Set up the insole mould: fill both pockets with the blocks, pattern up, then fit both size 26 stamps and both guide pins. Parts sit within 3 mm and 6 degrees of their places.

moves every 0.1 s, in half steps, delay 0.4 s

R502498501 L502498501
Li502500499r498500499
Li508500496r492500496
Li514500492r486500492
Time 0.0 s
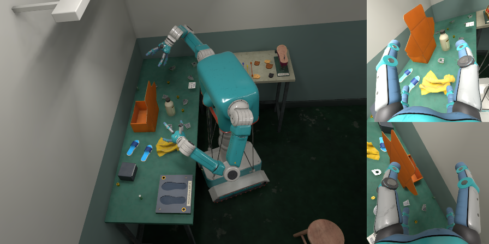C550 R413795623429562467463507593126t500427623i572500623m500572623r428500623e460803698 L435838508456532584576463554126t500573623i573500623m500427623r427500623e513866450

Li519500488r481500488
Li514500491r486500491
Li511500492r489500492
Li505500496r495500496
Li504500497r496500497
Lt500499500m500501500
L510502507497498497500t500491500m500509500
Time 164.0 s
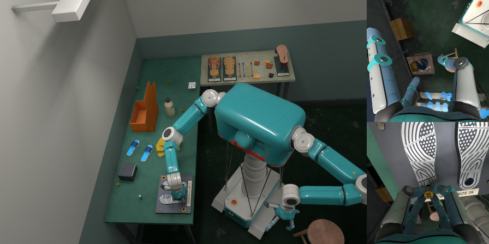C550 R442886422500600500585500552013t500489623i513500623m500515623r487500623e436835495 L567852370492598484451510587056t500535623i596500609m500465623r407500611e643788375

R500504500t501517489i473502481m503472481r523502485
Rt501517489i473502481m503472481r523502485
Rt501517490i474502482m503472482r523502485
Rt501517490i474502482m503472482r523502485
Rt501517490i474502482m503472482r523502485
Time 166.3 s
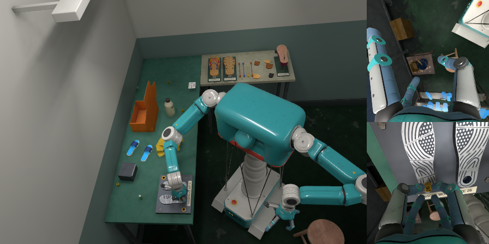C550 R443884423500600500585500552023t500482623i518500623m500518623r482500623e435834495 L567852370492598484451510587056t500535623i596500609m500465623r407500611e643788375

R502500501t500504500i495500500m500495500r504500500
Rt500504500i495500500m500495500r504500500
R502498501t500504500i495500500m500494500r505500500
Rt500504500i495500500m500494500r505500500
R499500502t500504500i495500500m500494499r505500500
Rt500504500i494500500m500494499r505500500
R502502501t500505500i494500499r505500500
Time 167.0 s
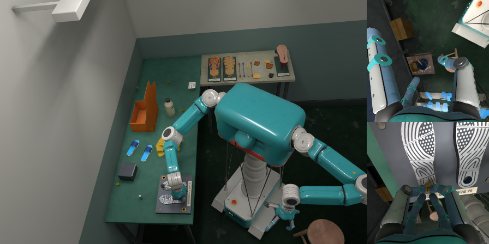C550 R443884423500600500585500552009t500489623i512500623m500511624r487500623e435835495 L567852370492598484451510587056t500535623i596500609m500465623r407500611e643788375

R502506501t500505500r506500499
R502508501t500504498i492500496m500493497r506500497
R502510501t500505497i490500496m500491496r508500496
R499510502i490500496
R499510502i490500495r508500496
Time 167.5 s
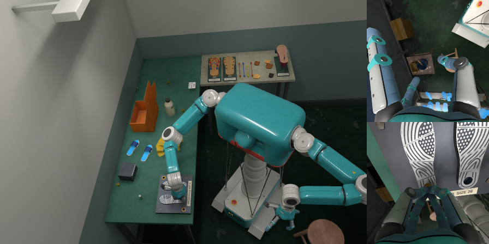C550 R443885423500600500585500552001t500493624i508500625m500507625r491500624e436835495 L567852370492598484451510587056t500535623i596500609m500465623r407500611e643788375

R502510501m500491495
R502512501
R501514503i492500495
R499514502i492500496m500492496
hold
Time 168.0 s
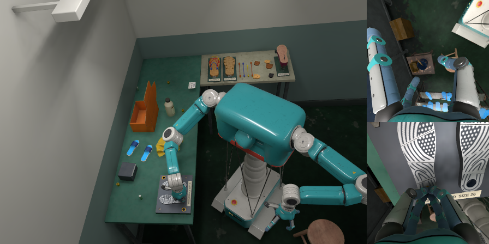C550 R443887423500600499585500552000t500493624i507500625m500506625r492500624e436836495 L567852370492598484451510587056t500535623i596500609m500465623r407500611e643788375

R499510502
R499504502t500504497i492500496
R499500502m500493496r507500496
R501496503
R501494503i493500496
hold
Rt500504498
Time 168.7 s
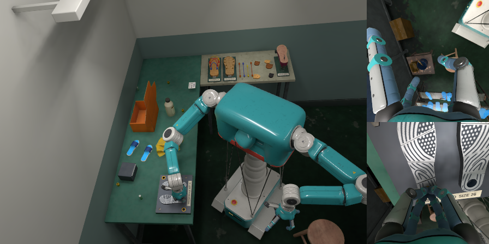C550 R443888423500600500585500552000t500493623i507500624m500506624r492500624e436836495 L567852370492598484451510587056t500535623i596500609m500465623r407500611e643788375

Rm500493496
R500494500t500503498i493500496m500494496r506500497
R502484501t500496500i502500499m500502499r498500499
R500466504500502500500t500482500i518500500m500518500r483500500
R499436517499508502500t500478500i528500500m500528500r474500500
R496414533496514505500t500477500i525500500m500526500r476500500e469466530
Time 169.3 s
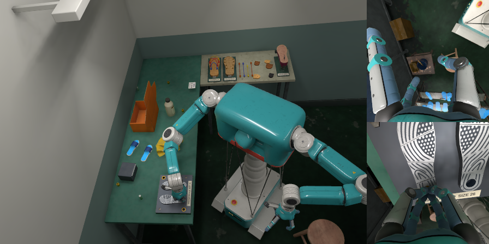C550 R443887423500600500585500552000t500493623i507500624m500506624r492500624e436836495 L567852370492598484451510587056t500535623i596500609m500465623r407500611e643788375

R494414561485518509500i516500499e453466569
R489426585474522514500m500507499
R488448602469526519500t500498500
R487462609469528519500i501500500
R488472613481528513500
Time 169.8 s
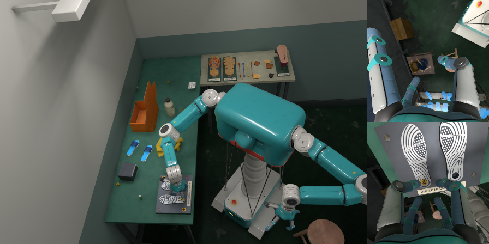C550 R442870430496600494590506544052t500467623i533500624m500533624r468500624e429829503 L567852370492598484451510587056t500535623i596500609m500465623r407500611e643788375

R487478615494530504500i499500500
R485480614505532494500t500501500m500499500r501500500
R484482616512532488500
R482484615515532487500
R483484613512532488500
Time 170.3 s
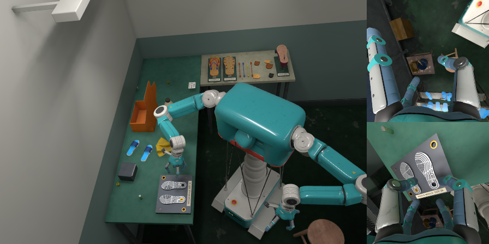C550 R437860459479595477596525515056t500465623i535500623m500535623r465500623e422826537 L567852370492598484451510587056t500535623i596500609m500465623r407500611e643788375

R485482610509532489500e529446599
R485484605509530491500e538434603
R486486588505524494500e541426587
R490488566503516495500e540422562
R493492554503512495500e536448547
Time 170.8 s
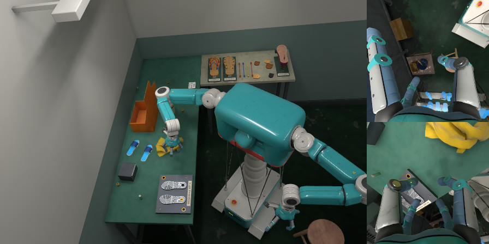C550 R432856494486599494598513484055t500466623i535500623m500534623r466500623e426813565 L567852370492598484451510587056t500535623i596500609m500465623r407500611e643788375

R492492551503512497500e532492541
R490492566502516496500e539544553
R486490588501518494500
R485492601501520494500e572570568
R485502594502518496500e571532561
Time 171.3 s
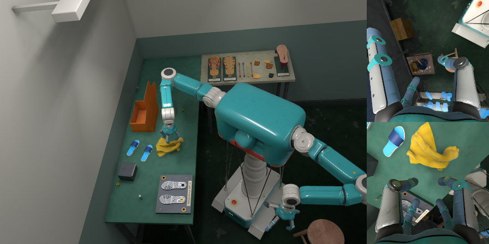C550 R429854510489599498595510471055t500466623i535500623m500534623r466500623e437799583 L567852370492598484451510587056t500535623i596500609m500465623r407500611e643788375

R488512574503512499500e559500549
R493518543502508501500e537488530
R497518521e519492515
R499510506500502500500
hold
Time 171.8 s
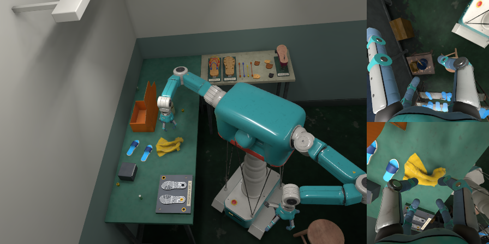C550 R425854535493600500589506455055t500466623i535500623m500534623r466500623e454811600 L567852370492598484451510587056t500535623i596500609m500465623r407500611e643788375

R500498500
hold
B500500502
B500500510
B501500524
B502500539
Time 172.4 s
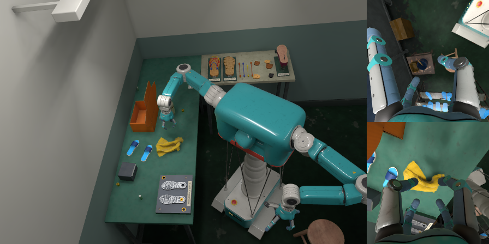C550 R425857536493600501588506454055t500466623i535500623m500534623r466500623e457810602 L567852370492598484451510587056t500535623i596500609m500465623r407500611e643788375

R499498497 L502498501 B502501551
L503498499 B503502561
B503503568
R501498498 B503504573
B503505575
